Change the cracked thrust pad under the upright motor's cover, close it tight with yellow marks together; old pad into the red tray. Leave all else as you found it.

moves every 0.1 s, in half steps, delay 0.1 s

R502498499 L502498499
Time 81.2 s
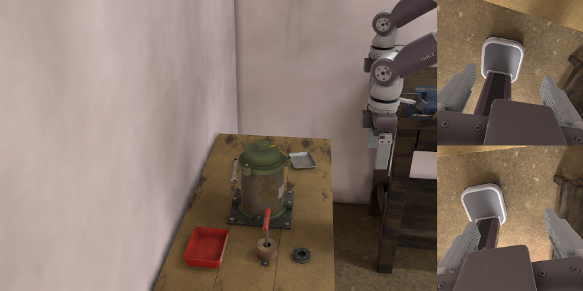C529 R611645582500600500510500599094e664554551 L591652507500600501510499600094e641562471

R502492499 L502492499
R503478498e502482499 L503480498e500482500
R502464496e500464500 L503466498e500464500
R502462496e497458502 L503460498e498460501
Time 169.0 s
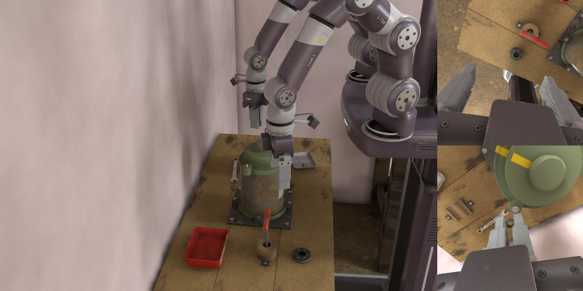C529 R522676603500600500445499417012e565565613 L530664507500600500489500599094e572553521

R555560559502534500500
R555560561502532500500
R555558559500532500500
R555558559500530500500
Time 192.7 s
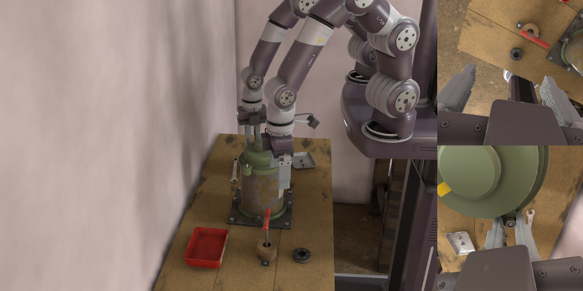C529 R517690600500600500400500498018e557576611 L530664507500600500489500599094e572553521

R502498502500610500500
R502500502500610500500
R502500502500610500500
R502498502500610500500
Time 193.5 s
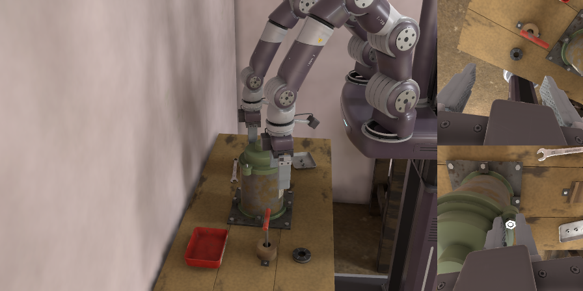C529 R517690600500600500509500600018e557576611 L530664507500600500489500599094e572553521

R502498502500608500500
R502498502500610500500
R502498502500610500500
R502498500500610500500
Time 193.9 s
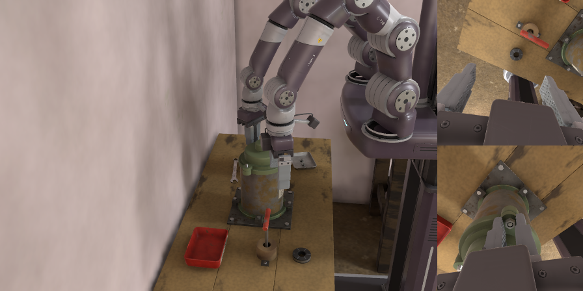C529 R517690600500600500580500560018e557576611 L530664507500600500489500599094e572553521

R502500500500610502500
R502500502500608502500
R502498502500600500500
R502498502500562500500
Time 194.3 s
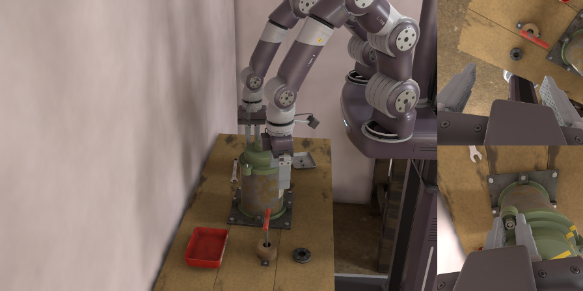C529 R517690600500600500598500481018e557576611 L530664507500600500489500599094e572553521

R502498502500522500500
hold
hold
R502498500500476500482
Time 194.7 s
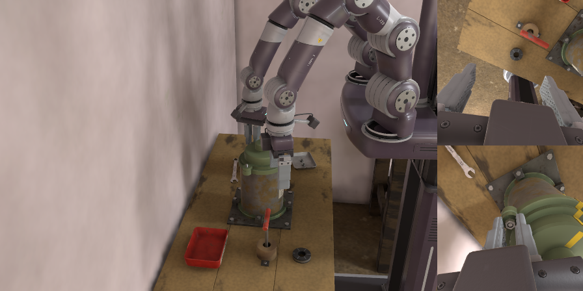C529 R517690600500600500589500454018e557576611 L530664507500600500489500599094e572553521

R502498500500448500500
R504498502500422500500
R504498502500402500500
R504498502500394500500
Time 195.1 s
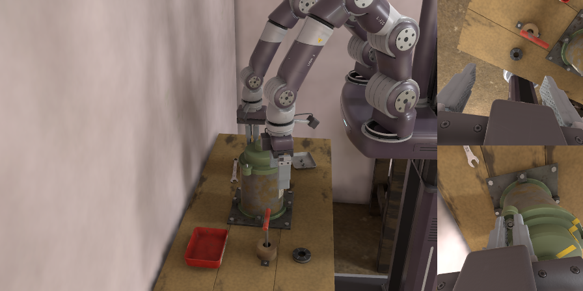C529 R517690600500600500599500489013e557576611 L530664507500600500489500599094e572553521

R504498502500392500500
R504498502500390500500
R504498502500390498500
R504498502500390498500
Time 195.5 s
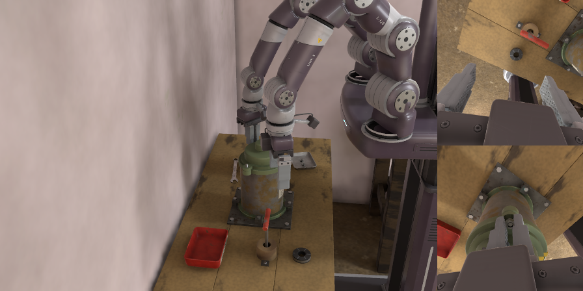C529 R517690600499600500576501566012e557576611 L530664507500600500489500599094e572553521

R504498502500390498500
R504498502500390500500
R504498502500392500500
R504498500500392498500
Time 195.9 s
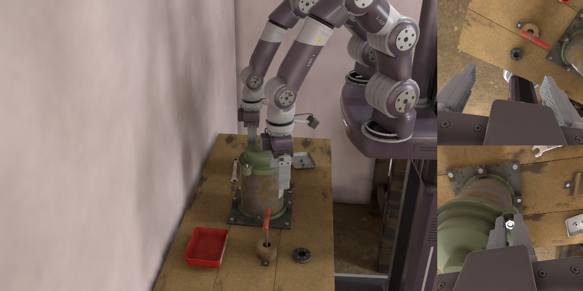C529 R517690600499600500501500600012e557576611 L530664507500600500489500599094e572553521

R504498500500390498500
R504498500500392500500
R504498500500392500500
R504498500500390500500
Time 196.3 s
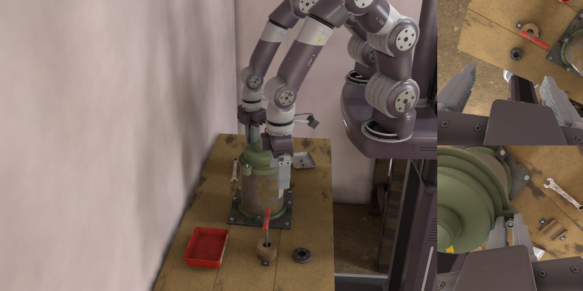C529 R517690600500600500427500569012e557576611 L530664507500600500489500599094e572553521

R504498500500390500500
R504498502500390498500
R504498502500390498500
R504498500500390500500
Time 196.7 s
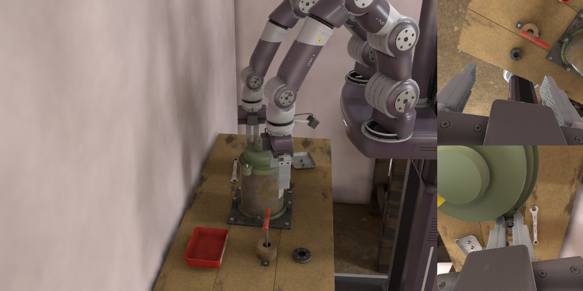C529 R517690600500600500400500491012e557576611 L530664507500600500489500599094e572553521

R504498500500392500500
R504498500500392498500
R504498500500390498500
R504498500498388500500
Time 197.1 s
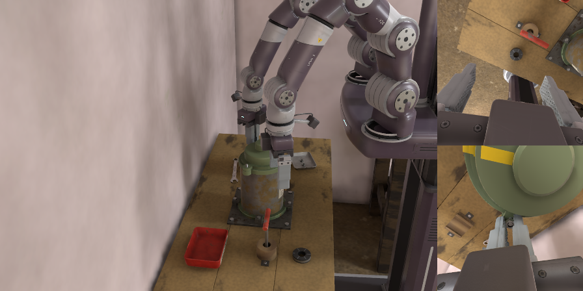C529 R517690600500600501439500421012e557576611 L530664507500600500489500599094e572553521

R504498500498398500500
R504498500500438500500
hold
R504498500500496498500
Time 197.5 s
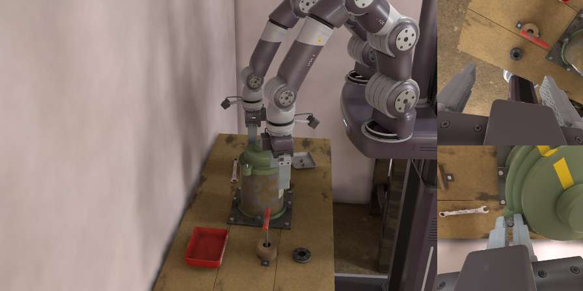C529 R517690600499600500504500400012e557576611 L530664507500600500489500599094e572553521

hold
hold
R504498500500526500510
R504498500500552500506
